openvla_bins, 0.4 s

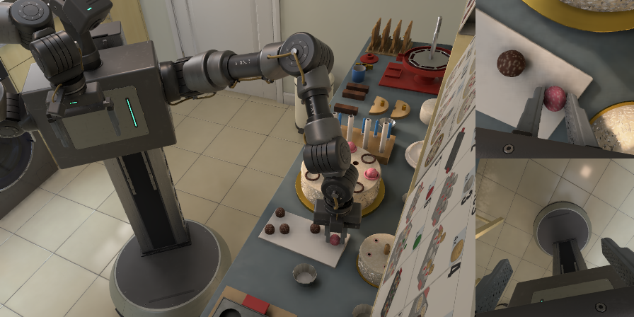R -339 -54 955, 10 74 66, -97 22 -9, 110. L 254 207 1075, 10 74 66, 97 7 -23, 26. Base. Camera 1758, -10 -74 -66

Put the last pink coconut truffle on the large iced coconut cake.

128 128 128 128 128 128 255 125 102 114 128 128 128 56 128 128 128
